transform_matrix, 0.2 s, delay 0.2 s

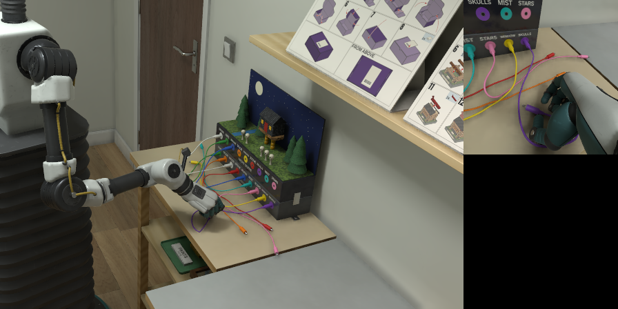R 410 -380 29, 37 23 -90, 53 -85 0, 11, tips 17 28 106, 17 65 107, 6 44 74, -10 40 66, -22 39 59. Base. Camera -600 -1554 1067, 60 65 -47, 76 -65 8
matrix: 0.765 0.528 0.369 0.410 0.474 -0.849 0.233 -0.380 0.436 -0.003 -0.900 0.029; gripper: 0.011; thumb: 0.017 0.028 0.106; index: 0.017 0.065 0.107; middle: 0.006 0.044 0.074; ring: -0.010 0.040 0.066; little: -0.022 0.039 0.059
base: 0.000 0.000 0.000

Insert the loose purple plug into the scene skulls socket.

matrix: 0.765 0.528 0.369 0.425 0.474 -0.849 0.232 -0.381 0.436 -0.003 -0.900 0.004; middle: 0.006 0.044 0.075; little: -0.021 0.039 0.060
